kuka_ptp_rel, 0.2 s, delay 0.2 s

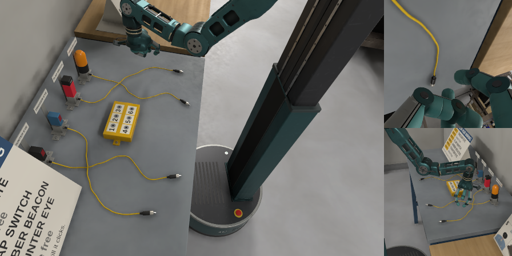R joints 32 27 76 7 -108 99, 398 -274 100, -42 -38 -83, -47 -69 55, 28, tips 0 30 106, 16 9 153, -16 9 153. Torso joints 811. Base. Camera 409 663 856, -16 -58 -80, -99 10 12

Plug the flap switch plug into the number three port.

PTP_REL {A1 4.40, A2 -2.78, A3 6.09, A4 0.76, A5 0.76, A6 11.13}
GRIP(27.3)
